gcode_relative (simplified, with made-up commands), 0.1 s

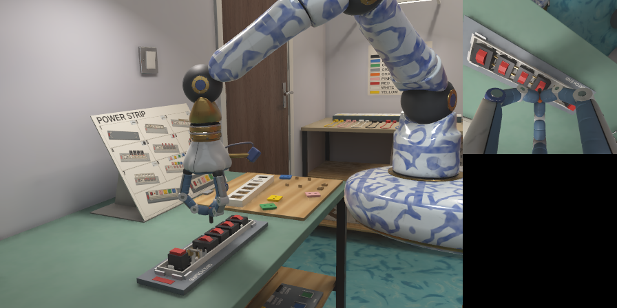R 417 373 85, -1 0 -100, 1 100 0, 3, tips 0 -10 131, 9 5 132, -8 4 132. Base. Camera 10 1021 348, 47 -86 -19, -88 -47 -4

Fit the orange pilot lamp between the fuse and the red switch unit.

G91 G1 X2.0 Y16.1 Z-3.9 A0.0 B0.0 C0.0 S0.0
